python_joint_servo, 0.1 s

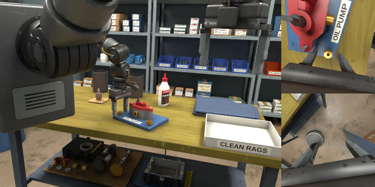R joints 5 135 7 121 -72 43 130, 329 -481 1347, 0 0 -100, 0 -100 0, 110. L joints 99 12 -125 89 -57 10 83, 551 139 1010, 0 0 -100, -99 -11 0, 67. Torso joints 887. Camera -160 -701 1422, 68 67 -28, 71 -71 3
right.servo_j([0.080, 2.350, 0.125, 2.120, -1.259, 0.756, 2.264])
right.gripper.move(0.110)
left.servo_j([1.727, 0.210, -2.178, 1.546, -1.001, 0.169, 1.450])
left.gripper.move(0.067)
torso.move(0.887)

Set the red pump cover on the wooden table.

left.servo_j([1.739, 0.212, -2.172, 1.553, -1.009, 0.176, 1.453])
